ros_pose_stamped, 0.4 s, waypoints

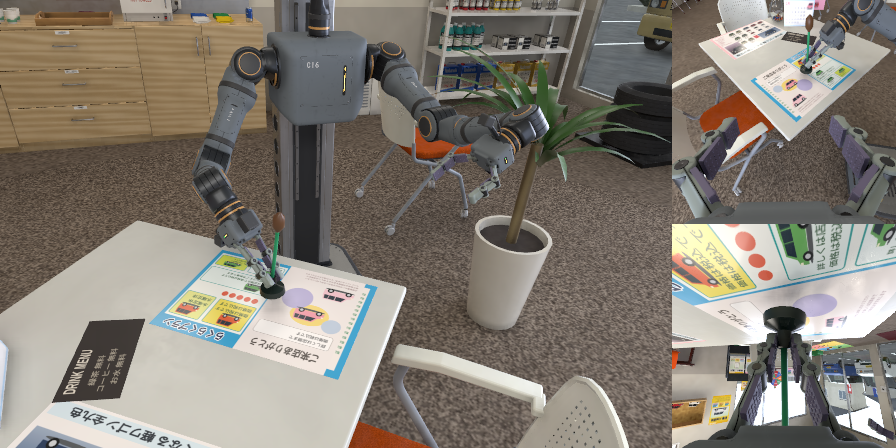R 656 -286 75, 60 40 -70, -56 83 0, 16. L 690 96 249, 15 -85 -50, -98 -17 0, 106. Camera 1450 -440 688, -80 30 -51, 33 94 4
right_pose: {position: {x: 0.6564, y: -0.2865, z: 0.0746}, orientation: {x: -0.267, y: 0.881, z: 0.115, w: 0.373}}
right_gripper: {position: 0.0165}
left_pose: {position: {x: 0.6899, y: 0.0963, z: 0.2492}, orientation: {x: 0.665, y: -0.557, z: 0.380, w: 0.321}}
left_gripper: {position: 0.1060}

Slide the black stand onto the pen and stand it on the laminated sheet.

right_pose: {position: {x: 0.6532, y: -0.2979, z: 0.0441}, orientation: {x: -0.260, y: 0.884, z: 0.108, w: 0.374}}
right_gripper: {position: 0.0000}
left_pose: {position: {x: 0.6899, y: 0.0966, z: 0.2490}, orientation: {x: 0.665, y: -0.556, z: 0.380, w: 0.322}}
